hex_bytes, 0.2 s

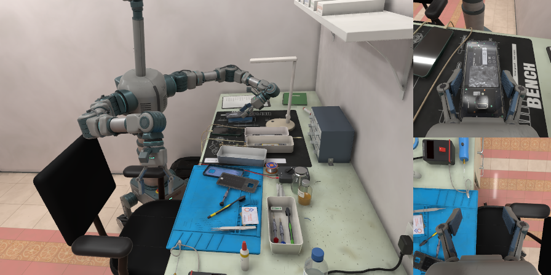R -208 569 745, -3 91 -42, -100 -1 7, 79. L 148 701 1608, -81 59 2, 3 1 100, 76. Base. Camera 746, -4 46 88, 100 9 0

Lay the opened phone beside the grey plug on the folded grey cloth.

8008008008008008002C077C84F8477BC7F88324DD800800800
